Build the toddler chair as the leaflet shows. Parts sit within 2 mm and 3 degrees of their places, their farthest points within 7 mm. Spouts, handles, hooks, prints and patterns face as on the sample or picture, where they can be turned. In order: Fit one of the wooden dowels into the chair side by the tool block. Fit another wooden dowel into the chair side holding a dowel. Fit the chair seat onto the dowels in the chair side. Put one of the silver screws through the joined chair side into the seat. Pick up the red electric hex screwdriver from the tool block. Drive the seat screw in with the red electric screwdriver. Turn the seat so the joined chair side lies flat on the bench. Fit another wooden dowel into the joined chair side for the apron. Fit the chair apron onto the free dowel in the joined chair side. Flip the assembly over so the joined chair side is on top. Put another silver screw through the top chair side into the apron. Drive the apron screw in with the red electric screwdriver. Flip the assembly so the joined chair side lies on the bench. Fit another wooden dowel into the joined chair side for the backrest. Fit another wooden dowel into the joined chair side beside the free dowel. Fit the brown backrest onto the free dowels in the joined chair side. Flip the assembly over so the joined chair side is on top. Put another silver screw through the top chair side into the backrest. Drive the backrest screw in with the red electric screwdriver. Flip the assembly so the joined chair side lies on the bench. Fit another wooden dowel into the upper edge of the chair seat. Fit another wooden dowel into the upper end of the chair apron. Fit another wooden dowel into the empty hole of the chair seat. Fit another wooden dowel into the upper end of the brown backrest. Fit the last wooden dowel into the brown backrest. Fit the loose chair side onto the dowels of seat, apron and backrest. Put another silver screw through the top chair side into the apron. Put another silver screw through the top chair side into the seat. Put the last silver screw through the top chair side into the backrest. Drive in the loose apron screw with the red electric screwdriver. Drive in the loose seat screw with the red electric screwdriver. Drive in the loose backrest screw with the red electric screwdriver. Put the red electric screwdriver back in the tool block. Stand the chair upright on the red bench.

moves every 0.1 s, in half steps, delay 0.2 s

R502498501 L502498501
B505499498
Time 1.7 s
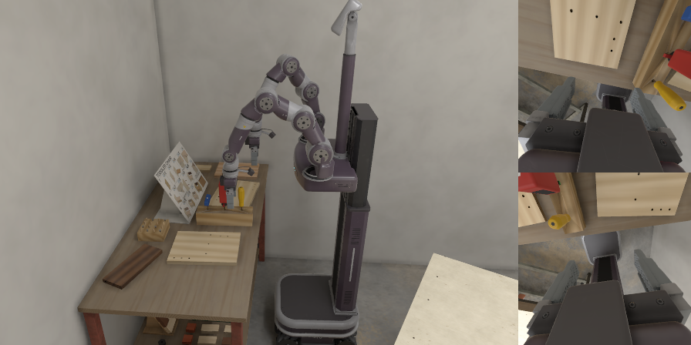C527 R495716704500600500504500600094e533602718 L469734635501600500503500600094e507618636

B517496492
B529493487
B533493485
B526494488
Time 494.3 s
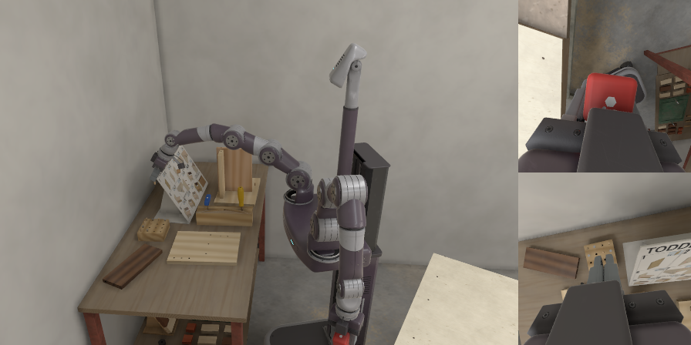C527 R380717662450587504509501600006e476659647 L564764470500600500413500549046e562641496

R563444568499508497500
R568460571499508497500
R574476576498510499500
R579490579500512500500
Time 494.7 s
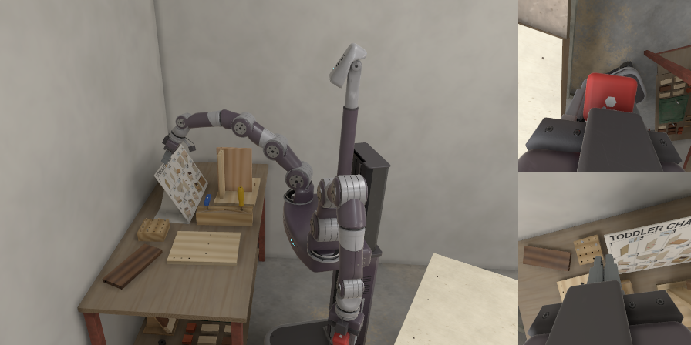C527 R390704674451587506514501599006e485648652 L564764470500600500413500549046e562641496

R581496580501512498500
R582498579499512497500
R582500579498512499500
R583500581498512499500
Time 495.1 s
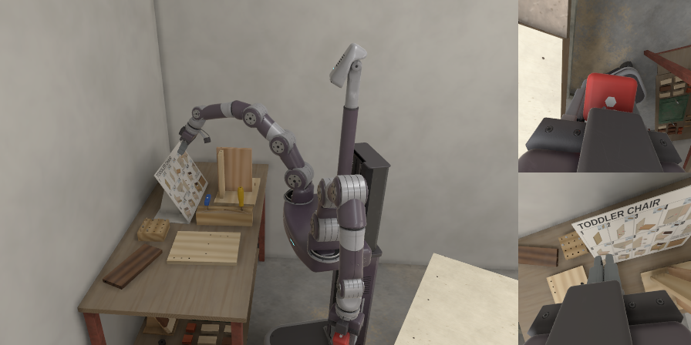C527 R409700693452587509522502598006e497640657 L564764470500600500413500549046e562641496

R582502579499514497500
R581502580501514498500
R580500582500514500500
R582500583500516500500
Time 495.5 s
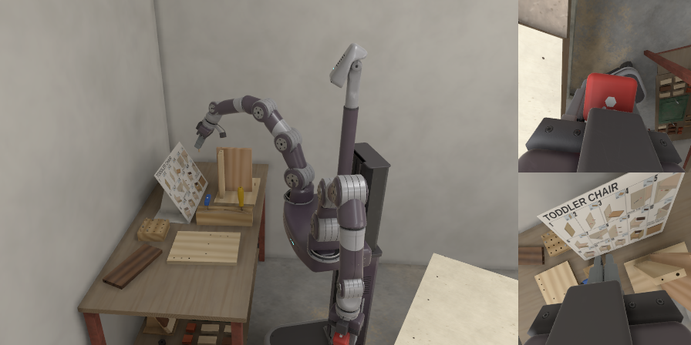C527 R426700710454588513531503595006e507636661 L565764470500600500413500549046e562641496

R579500584501516498500
R576498584503516499500
R575498586502516501500
R577500587502514501500
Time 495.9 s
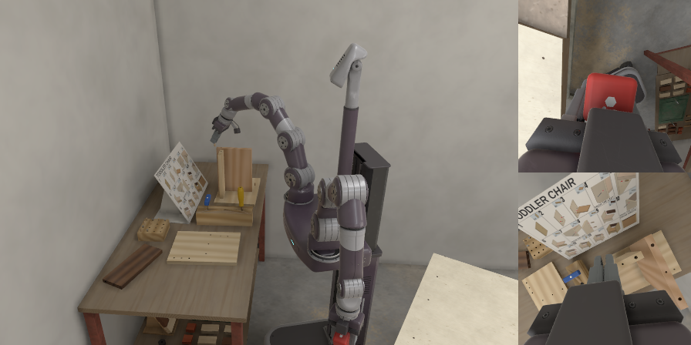C527 R444700727455588518541503591006e514635667 L565764470500600500413500549046e562641496

R577502587503514499500
R572510584503516499500
R568520579501514498500
R562538573500512500500
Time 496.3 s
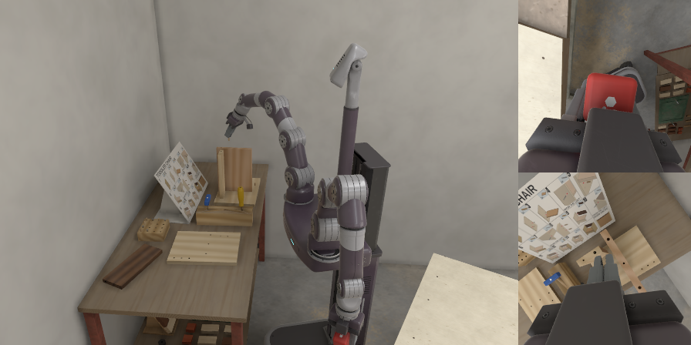C527 R458700743456587522549502587006e519637674 L565764470500600500413500549046e562641496

R558556568502512501500
R556570561504510501500
R553580557503510499500
R553582554503510499500
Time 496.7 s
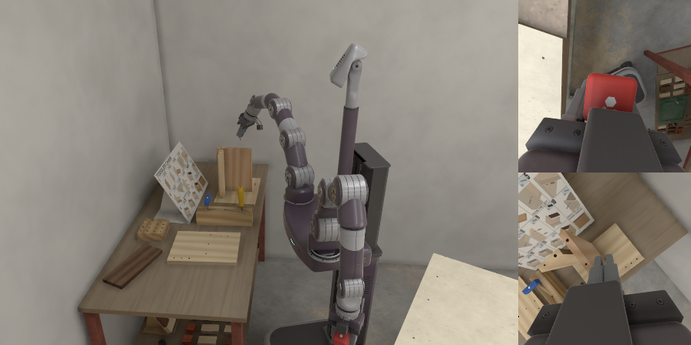C527 R474707761459587527558502581006e523643683 L565764470500600500413500549046e562641496

R553584554503510499500
R549586549503508499500
R542590542503508499500
R532596531
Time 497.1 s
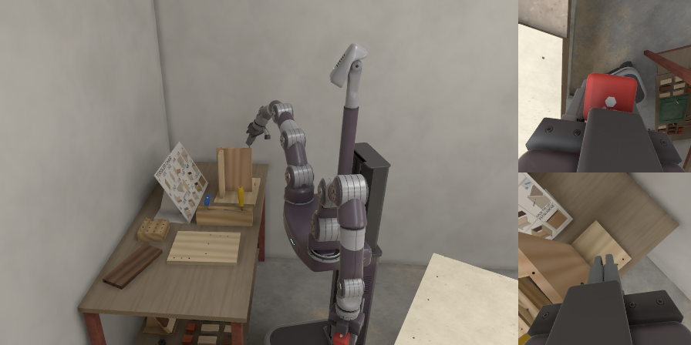C527 R486725773461587531564501577006e526652693 L565764470500600500413500549046e562641496

R523602520502504501500
R511606512
R504608505
R502598501
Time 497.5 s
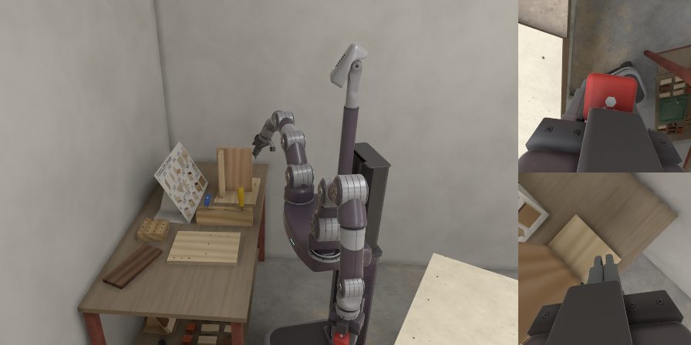C527 R494746780462586533567501575006e528665701 L565764470500600500413500549046e562641496

R500584500
R498558499
R499536497
R499518497
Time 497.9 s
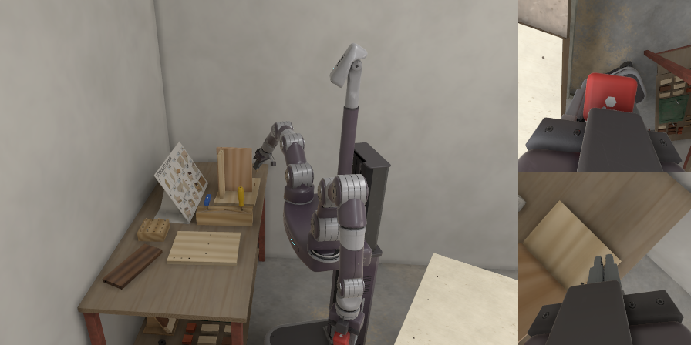C527 R494767781462586533567501574006e528679706 L565763470500600500413500549046e562641496

hold
hold
hold
hold
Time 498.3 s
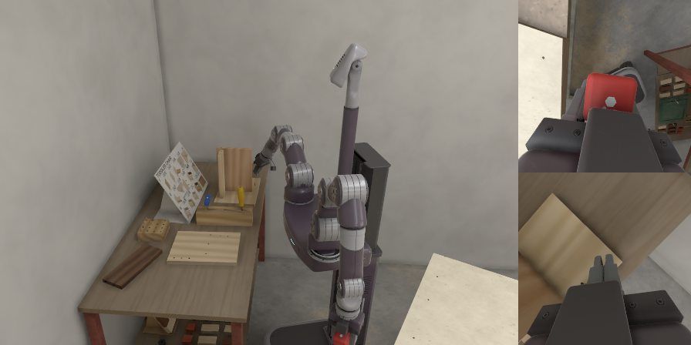C527 R494772781462586534567500574006e528682707 L565764470500600499413500549046e562641496

hold
R497498498
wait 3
R500504500499500497500
R500510500498500496500
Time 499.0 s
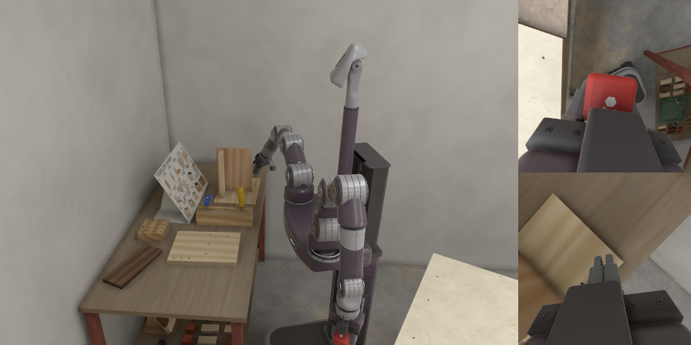C527 R494772781462586534567500574006e528682706 L565764470500600499413500549046e562641496

R498516499496500495500
R500522500496500492500
R500522500
R501520498498502496500
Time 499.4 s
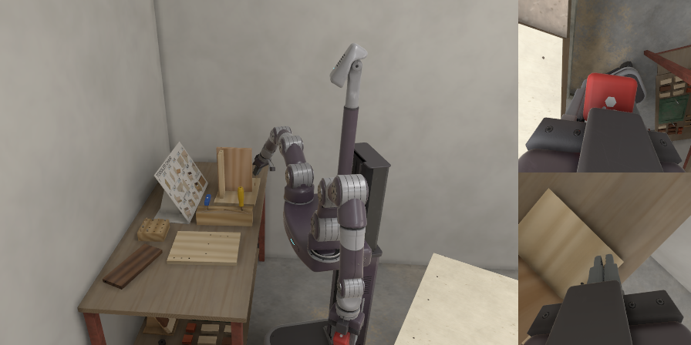C527 R494775781465588532567500574006e527684707 L565764470500600500413500549046e562641496

R501514498
R498510499
R499508497
R501506498
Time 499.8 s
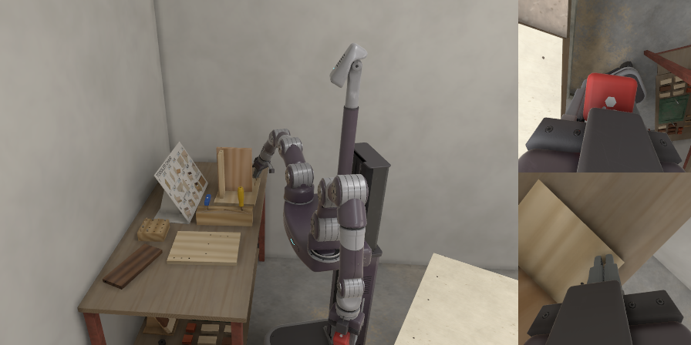C527 R494779781467589531567499574006e526688708 L565763470500600500413500549046e562641496

hold
hold
R498508499
R498510499
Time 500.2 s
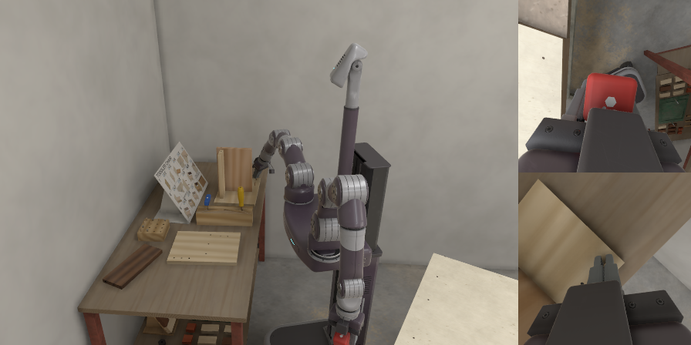C527 R494779781467589531568499574006e526688708 L565764470500600500413500549046e562641496

R498514499
R497520501
R497522501
R496524502
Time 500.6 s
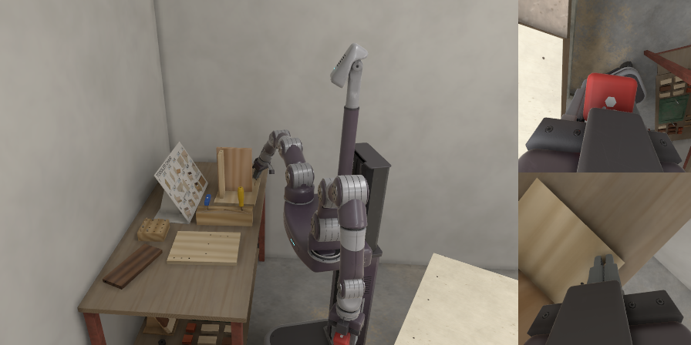C527 R494780781467589531568499574006e526689708 L565764470500600500413500549046e562641496

R496526502
R496524502
hold
hold
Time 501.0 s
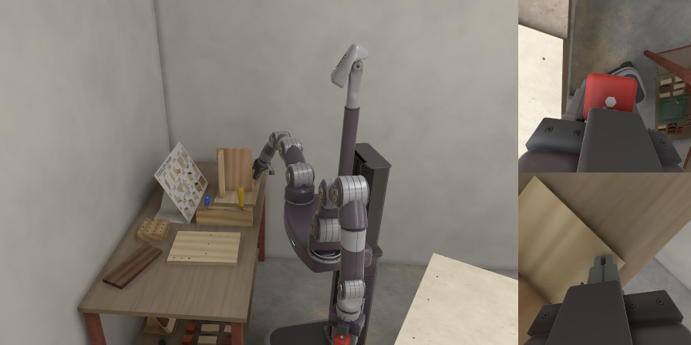C527 R494781781467589531568499574006e525691709 L565764469499600500413500549046e562641496

R496522502
R496522502
R496524502
R496524502
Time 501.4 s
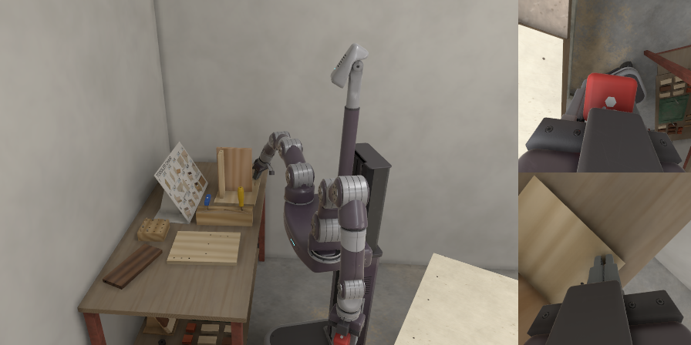C527 R494781781467589531568499574006e525691709 L565764470499600500413500549046e562641496

R496526502
hold
hold
R497522501
R497518501
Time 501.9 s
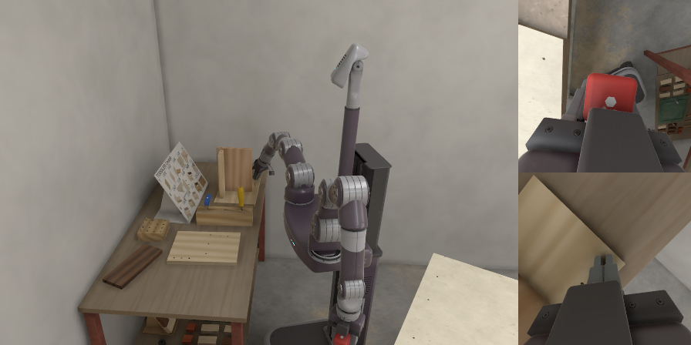C527 R494782781467589531568499574006e525692709 L565764469499600500413500549046e562641496

R498512499
R499506497
R499502497
R501498498
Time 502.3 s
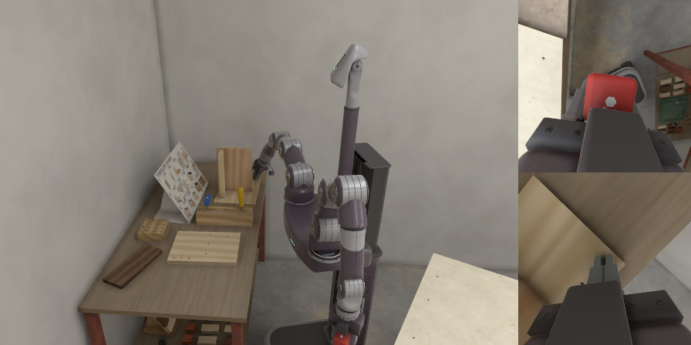C527 R494782782467589531568499574006e525691709 L565764470500600500413500549046e562641496

hold
hold
R499498497500498500516
hold
R501498498
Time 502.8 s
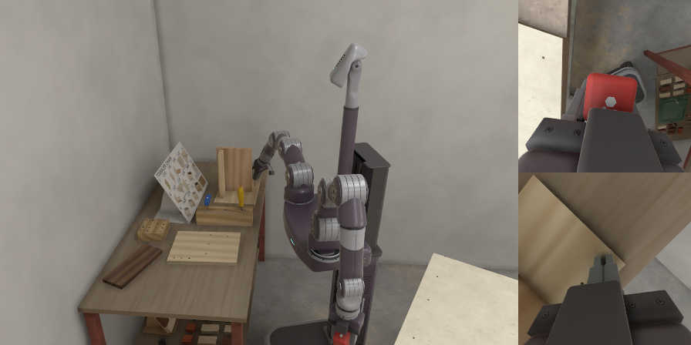C527 R494782781467589531567499574006e525691709 L565763470500600499413500549046e562641496

hold
hold
hold
R498494499 L498486499
R499486497 L499470497
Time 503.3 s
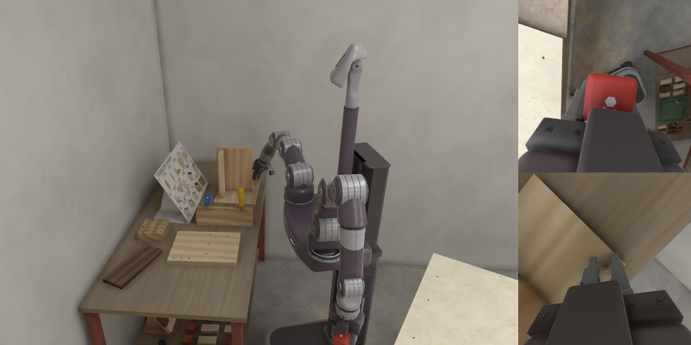C527 R494782781467589530567499574022e526691709 L565763470500600500413500549046e562641496

R502470497 L500446500
R503454495 L500426500
R509436487 L499418497
R514418478 L499420497
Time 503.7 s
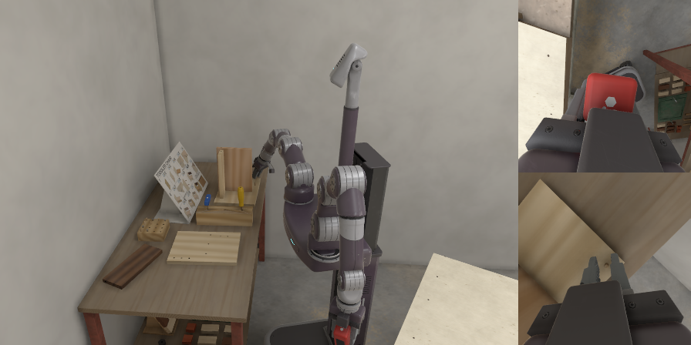C527 R494777781467589531567499574022e526688708 L565755470500600499413500549046e562637501

R522406467 L499438497
R529402457 L499462497
R532402452 L499482497
R530404448
